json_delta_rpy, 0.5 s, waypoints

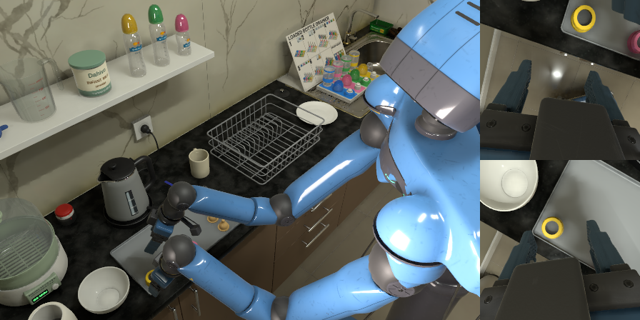R 692 25 178, 48 5 -88, 10 -99 0, 67. L 618 149 172, 35 -18 -92, -41 -91 2, 72. Base. Camera 294 713 1152, 14 -74 -66, -98 -18 -1

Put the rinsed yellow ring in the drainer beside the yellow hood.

{"right": {"position": {"x": 0.5, "y": -1.8, "z": -0.3}, "rotation": {"roll": 0.1, "pitch": 0.0, "yaw": 0.0}}, "left": {"position": {"x": 0.4, "y": -1.8, "z": 0.0}, "rotation": {"roll": 0.1, "pitch": 0.0, "yaw": 0.0}}, "base": {"forward": -0.6, "left": 18.0, "turn_left": 1.0}}
